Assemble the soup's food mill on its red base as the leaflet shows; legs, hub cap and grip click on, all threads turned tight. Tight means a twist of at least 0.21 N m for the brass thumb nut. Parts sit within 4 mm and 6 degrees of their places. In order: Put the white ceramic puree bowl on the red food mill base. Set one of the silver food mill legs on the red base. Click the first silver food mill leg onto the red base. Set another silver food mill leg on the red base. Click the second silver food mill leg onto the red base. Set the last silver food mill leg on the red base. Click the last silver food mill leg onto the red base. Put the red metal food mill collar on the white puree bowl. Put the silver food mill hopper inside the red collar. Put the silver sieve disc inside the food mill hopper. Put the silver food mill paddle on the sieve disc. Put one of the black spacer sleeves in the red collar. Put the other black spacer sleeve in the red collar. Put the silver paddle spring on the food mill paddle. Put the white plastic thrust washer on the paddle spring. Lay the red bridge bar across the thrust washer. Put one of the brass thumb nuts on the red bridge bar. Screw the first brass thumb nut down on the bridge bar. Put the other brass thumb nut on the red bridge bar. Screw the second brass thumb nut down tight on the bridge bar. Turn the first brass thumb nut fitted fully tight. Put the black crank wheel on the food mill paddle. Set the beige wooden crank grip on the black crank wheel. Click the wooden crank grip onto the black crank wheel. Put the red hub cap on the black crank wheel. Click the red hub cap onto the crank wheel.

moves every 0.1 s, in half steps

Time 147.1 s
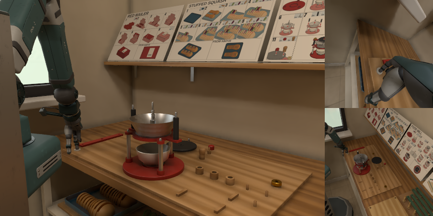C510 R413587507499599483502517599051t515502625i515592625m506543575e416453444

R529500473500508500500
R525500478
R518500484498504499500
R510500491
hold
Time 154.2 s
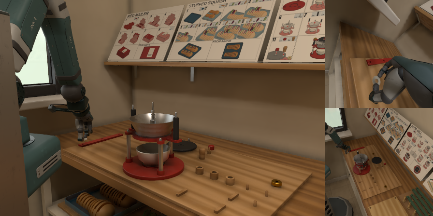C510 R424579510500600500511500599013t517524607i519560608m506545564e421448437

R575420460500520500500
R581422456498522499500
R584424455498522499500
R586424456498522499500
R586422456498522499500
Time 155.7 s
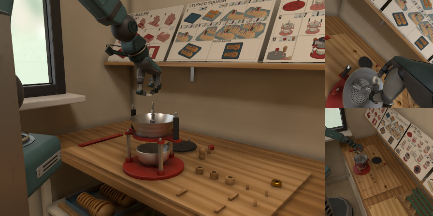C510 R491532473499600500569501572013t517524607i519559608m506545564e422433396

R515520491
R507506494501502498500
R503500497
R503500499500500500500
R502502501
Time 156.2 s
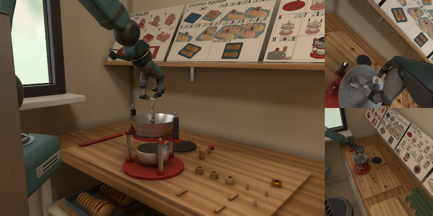C510 R493535472500600500570500571013t517524607i519559608m506545564e424433397

R506504502501498498500
R508504506500496496500
R507506505
R502508501501500498500
hold
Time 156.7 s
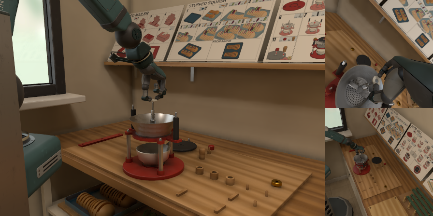C510 R494536473502600500569498572013t517524607i519559608m506545564e425433398

R500504500
R500508500
R500514500
R500522500
R500528500
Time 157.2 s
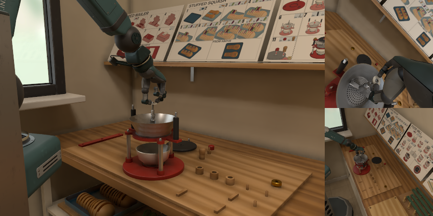C510 R494539473502600501569498572013t517524607i519559608m506545564e427434399

R500528500
R500524500
R500520500
R500516500t500503499i500495498
R500516500
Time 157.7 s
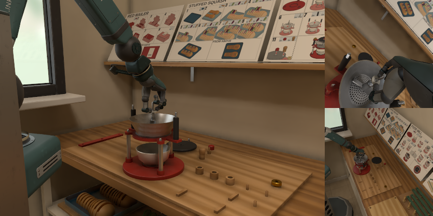C510 R494545473502600501569498572012t517524606i519559608m506545564e430435402

R500514500
R500508500
hold
hold
hold
R500500500t500501499i501496499
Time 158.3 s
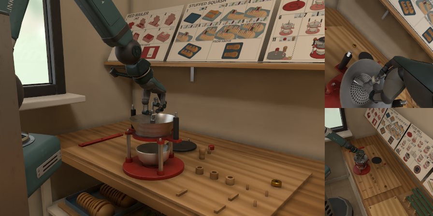C510 R494547473502600501569498572012t517525607i518559608m506545564e430435403

Ri500499500
Rt500499500i500501500
Rt500496500i500503499
Rt499494501i499506500
Rt498493500i498513500m500499504
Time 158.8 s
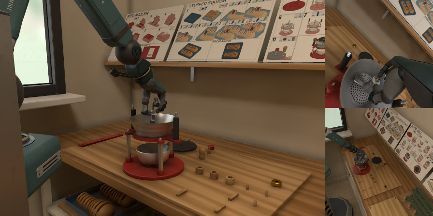C510 R494547473502600501569498572017t517521607i518562608m506545564e430435403

Rt499498500m500499507
Rt500501499m500499507
R500498500t500499500i499507500m500500505
R499484502t499492509i498515513m500500503
R494472504500498500500t500486516i499518517
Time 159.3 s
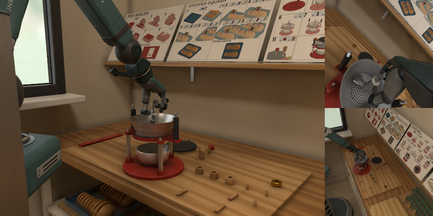C510 R494547473502600500569498572026t516518607i516576609m506543572e430435403

R477472514499494502500t502486515m500500501
R457480530497488501500t501492509
R434490548497480503500t499496503
R417500563496476505500t500499501m500500501
R414508575496474505500t500499500
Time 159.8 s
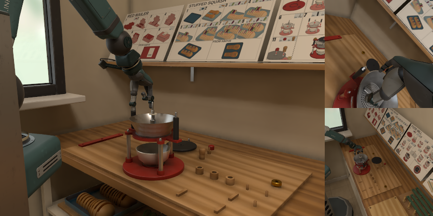C510 R481541482500600498558501581050t516503625i515592625m506543574e426434402

R417518584496472505500t499499500
R425530592494474504500
R433540598494478504500
R444548602497482503500
R455554603497484503500
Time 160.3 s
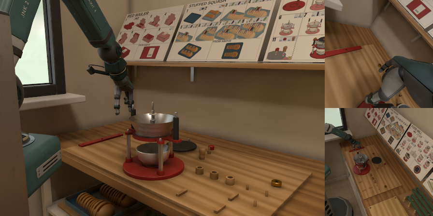C510 R463550506498600493539508592051t515502625i515592625m506543575e429440420

R462558601497486503500
R464560602497488503500
R466560603497488503500
R466560601497488503500
R469560600497490501500
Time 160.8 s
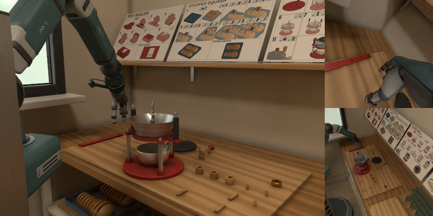C510 R454566533497599487527513595051t515502625i515592625m506543575e432456444

R469560600497492501500
R470556592497492501500
R475550581497494501500
R481538561497496501500
R487526540
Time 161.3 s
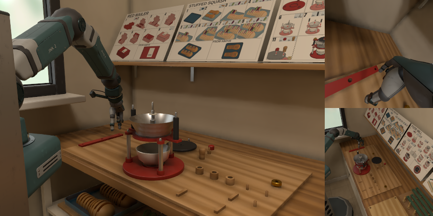C510 R447579556497598482520518596051t515502625i515592625m506543575e431478462

R493512521502498501500
hold
hold
R501502498500500500500
R500504500
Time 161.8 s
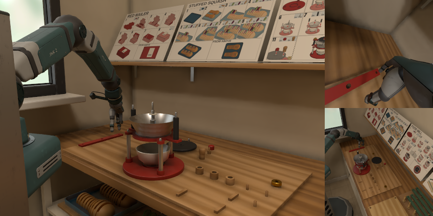C510 R446581558497598483520518596051t515502625i515592625m506543575e431481463

R498512499
R498522499
R498526499
R501522498
R511512489502502501500
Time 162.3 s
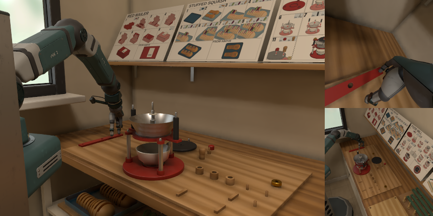C510 R446586558497598483520518596050t515502625i515591625m506543575e431484464

R523504477502506501500
R533502464500508500500
R537502453498508499500
R538502446498508499500i499499501
R534502445497508501500
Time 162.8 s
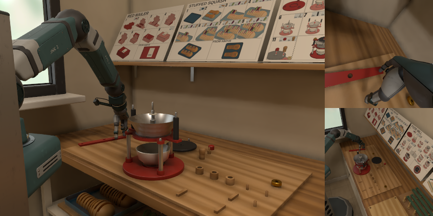C510 R453586550496599484525516595051t515502625i516593625m506543575e434477460

R528502443497508501500
R525504441498506499500i499497500
R522504438498506499500
R516504435497506501500
R511502437497506501500
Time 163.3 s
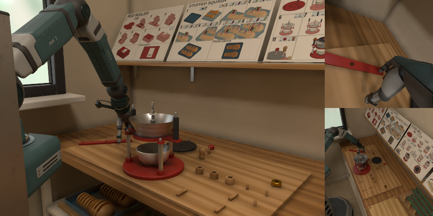C510 R459586533495599485531516594051t515502625i514592625m506543575e437467453

R506502440497504501500i500498500
R504502450497504501500i501498500
R501502461
R500502478
R501502492
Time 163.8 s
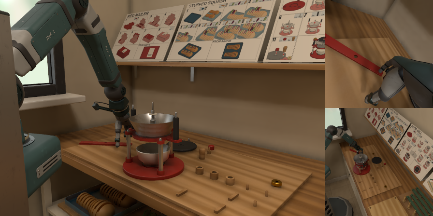C510 R460586521494599484534517593050t515502625i515591625m506543575e437462448

hold
hold
R501486498t501504497i500491491
R500468500t501509491i501487483
R491452507503496499500t501513483i501489484
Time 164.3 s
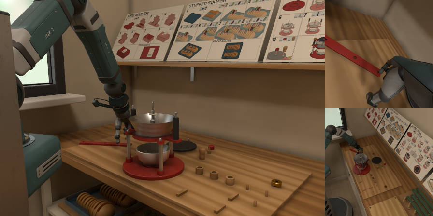C510 R460583521494598484534517592040t516507622i516581617m506543575e437460447

R481446514505494498500i500498492
R473458519505492498500i500498497
R464478524506488496500t499503496i500497499
R452508532510486496500t499500500i500501500
R443534537513484495500t500503499i500497499m500500498
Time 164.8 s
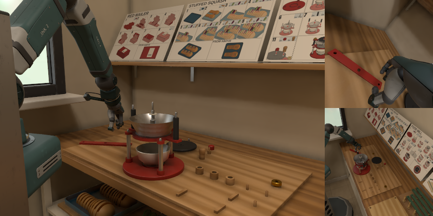C510 R450576528499600491524509597028t516517607i516576608m506543574e431457445

R443550537513484495500i500499500m500501500
R450552531511486494500i500497499m500500499
R462542523508490497500i500500501m500500501
R474528515507494499500i500501500
R484514506i500501500
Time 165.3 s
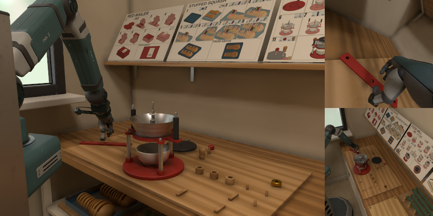C510 R440587535503600499515501599024t516520606i516575608m506543574e428464453

hold
hold
R500500500
R500502500
R500514500
R500526500
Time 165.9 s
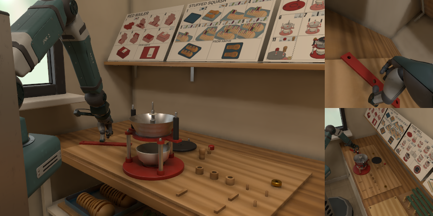C510 R440589535503600500515500599024t516520606i516575607m506543574e428466454

R500530500
R500524500
R500514500
hold
hold
Rt500504500i500496501
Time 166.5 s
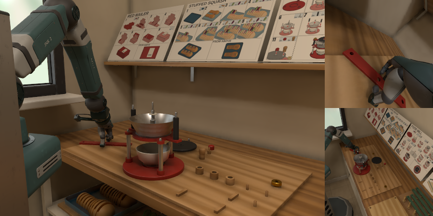C510 R440593535503600500515500599024t516520606i516575607m506543574e428469456

hold
Ri501495500
R501502498i501495500
Rt501502500i501495500
Rt501502500i500496500
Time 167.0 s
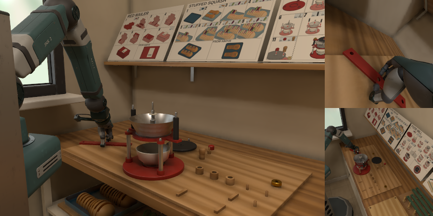C510 R440594535503600500515500599016t517524606i518567607m506543574e428469456

Rt501503500i500496500
Rt500503500i499500500
R500502500t500499500
Rt500501499i500498499m500500498
Rt500502499i501496499m500500497
R502504501m500500497
Rt500503499i500496499m500500497
Rt500503499m500500497
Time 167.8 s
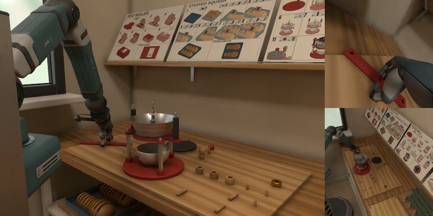C510 R440594535503600500515500599013t517526606i518566607m506544570e428469457

R500502500m500500497
Rm500500497
R500504500
Ri501495499m500500497
hold
Rm500500497
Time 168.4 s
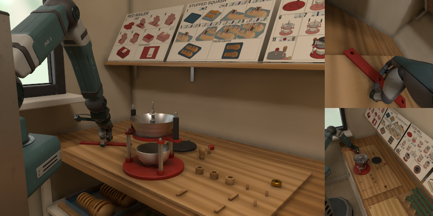C510 R440594535503600500515500599013t517527606i518566607m506544566e428469456

hold
hold
R500496500m500501499
R500488500
R502482501
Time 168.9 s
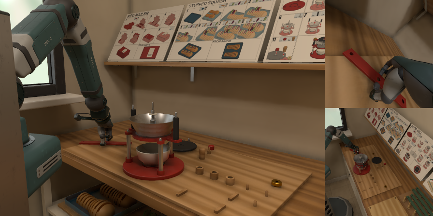C510 R440592535503600500515500599013t517527606i518566608m506544563e428468456

R502478501
R501472498
R503460497
R509442493500502500500
R520428484499504502500
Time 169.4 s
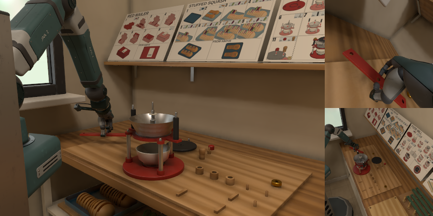C510 R441583534503600500515500599013t517527606i518566608m506545563e427462451

R536422476500508500500
R549422466500512500500
R561428458500514500500
R567432454498514499500
R569436453498516499500
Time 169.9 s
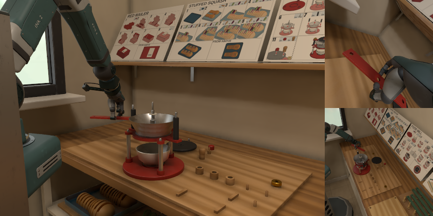C510 R454563525503600500526500597013t517527606i518566608m506545563e430449436

R570438451500516500500
R570438451500516500500
R570438451497516501500
R573438450498518499500
R572438448500518500500
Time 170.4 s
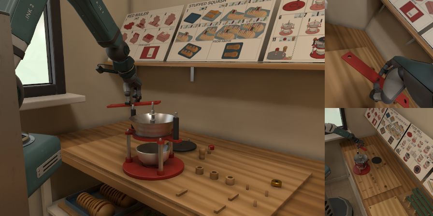C510 R474544510503600499542500591013t517527607i518566608m506545563e431441421

R568440442500518500500
R566446436498518499500
R560454425498518499500
R551462415500518500500
R539474408500518500500
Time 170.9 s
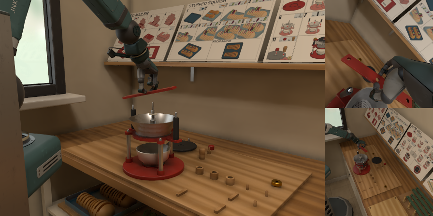C510 R489532491502600499558500582013t517527607i518566608m506545563e429435406

R529486404500518500500
R521500413498516499500
R515510428498512499500
R511520453498508499500
R506524476
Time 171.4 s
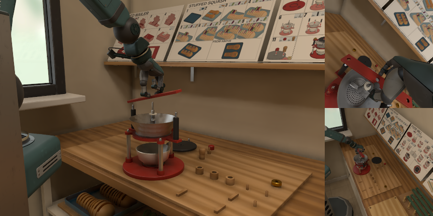C510 R493534473502600498566500575013t517527607i518566608m506545563e423433397

R504518491499502502500
hold
R501500498500500500500
hold
hold
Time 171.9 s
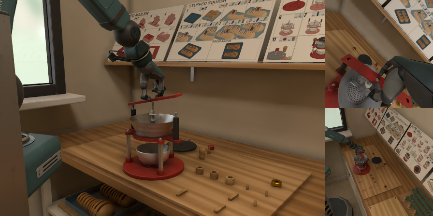C510 R493535472502600498567500574013t517527607i518566608m506545563e424433397

R502500501496502505500
R501500503493504512500
R499498502490506513500
R499498502491504511500
R500500500495502507500
